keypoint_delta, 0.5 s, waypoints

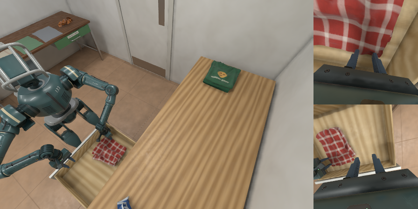R -614 987 222, 14 98 -10, -56 0 -83, 37. L -473 1203 491, 0 100 -1, -84 1 55, 39. Base. Camera 1902, -3 82 57, 100 4 0

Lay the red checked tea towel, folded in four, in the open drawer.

R500500500 L498521499501500500501500500 B500500500
